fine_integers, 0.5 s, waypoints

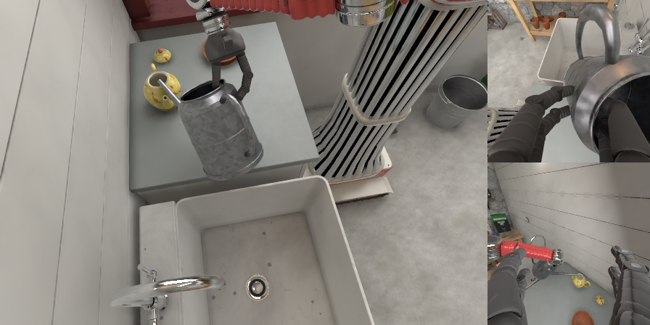R 446 -172 1561, 73 64 -24, 67 -74 7, 126, tips 18 -74 147, 18 74 147, -18 74 147, -18 -74 147. L 579 206 1149, -17 62 -76, 98 17 -8, 0, tips 18 15 145, 18 2 143, -18 -1 144, -18 11 142. Camera 626 667 1713, -4 -44 -90, -98 17 -4
44609,-17222,156140,-20367,-8523,-16374,12610,1842,-7382,14668,1842,7364,14674,-1842,7364,14674,-1842,-7363,14674,57881,20643,114891,-16489,-18894,-5094,0,1798,1548,14504,1842,182,14335,-1842,-124,14379,-1842,1096,14249

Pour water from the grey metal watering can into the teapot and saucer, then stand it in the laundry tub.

44369,-17267,156174,-20350,-8528,-16396,12610,1842,-7381,14669,1842,7362,14675,-1842,7362,14675,-1842,-7362,14675,58139,19786,116491,-15842,-18533,-5735,0,1896,-1050,13005,1642,3273,11739,-2042,3383,11679,-2042,-2184,12151
